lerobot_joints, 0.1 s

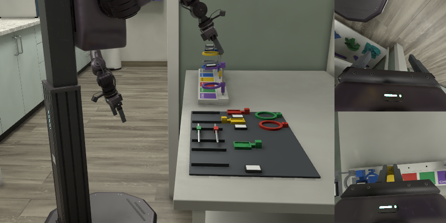R joints 113 -5 -126 72 -71 4 18, 617 -34 980, 42 -28 -86, -54 -84 0, 17. L joints 42 66 -126 112 12 -44 96, 221 270 637, 30 0 -96, 0 100 0, 110. Torso joints 729. Base. Camera -431 -1476 1305, 44 83 -33, 88 -47 -1
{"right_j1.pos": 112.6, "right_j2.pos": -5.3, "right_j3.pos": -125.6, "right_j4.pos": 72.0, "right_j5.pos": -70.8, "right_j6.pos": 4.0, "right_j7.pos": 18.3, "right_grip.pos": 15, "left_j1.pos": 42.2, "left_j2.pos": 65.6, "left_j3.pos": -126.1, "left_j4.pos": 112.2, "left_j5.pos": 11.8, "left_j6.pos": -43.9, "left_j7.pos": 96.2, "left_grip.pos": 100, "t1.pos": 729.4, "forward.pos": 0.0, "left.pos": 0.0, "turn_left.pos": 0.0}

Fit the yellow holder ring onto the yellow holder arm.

{"right_j1.pos": 112.1, "right_j2.pos": -5.4, "right_j3.pos": -125.8, "right_j4.pos": 71.7, "right_j5.pos": -70.6, "right_j6.pos": 3.7, "right_j7.pos": 18.4, "right_grip.pos": 0, "left_j1.pos": 42.2, "left_j2.pos": 65.6, "left_j3.pos": -126.1, "left_j4.pos": 112.2, "left_j5.pos": 11.8, "left_j6.pos": -43.9, "left_j7.pos": 96.2, "left_grip.pos": 100, "t1.pos": 729.3, "forward.pos": 0.0, "left.pos": -0.1, "turn_left.pos": 0.0}
